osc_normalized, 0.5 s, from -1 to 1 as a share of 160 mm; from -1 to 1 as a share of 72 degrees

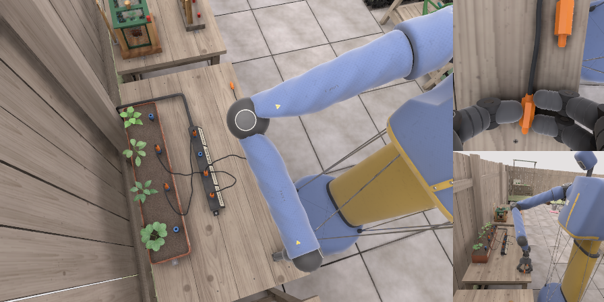R 517 80 5, -1 0 -100, -99 13 1, 9, tips 0 -17 157, 15 15 159, -15 14 159. Base. Camera 813 -18 1170, -19 -33 -93, -92 39 5

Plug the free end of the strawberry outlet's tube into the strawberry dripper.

[0.283, -0.106, 0.599, 0.009, -0.010, -0.088, 1.00, 0.000, -0.021, 0.014, 0.000, 0.011, 0.009, 0.000, 0.017, 0.009, 0.000, 0.000, 0.000]
